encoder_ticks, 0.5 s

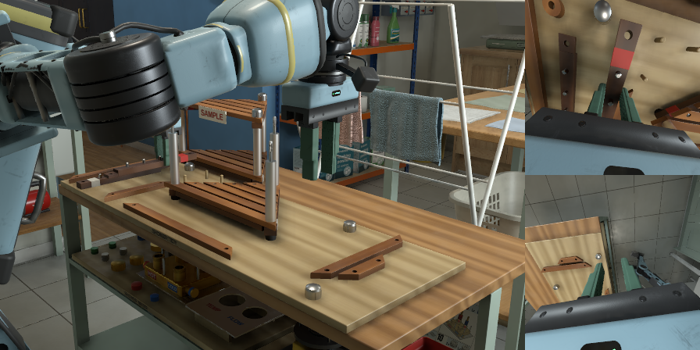R joints 126 74 -93 100 -83 101 92, 440 -456 269, 0 0 -100, -91 -41 0, 31. L joints 98 69 -93 111 80 -78 -118, 427 369 74, 0 0 -100, 31 -95 0, 25. Torso joints 463. Base. Camera 41 -1185 510, 38 88 -29, 92 -40 0
3478,2892,985,3188,1102,3200,3100,31,3157,2832,986,3311,2964,1159,700,25,463,0,0,2048

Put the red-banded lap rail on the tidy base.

3478,2893,985,3188,1102,3200,3100,31,3179,2839,1006,3323,2986,1122,716,0,463,0,0,2048
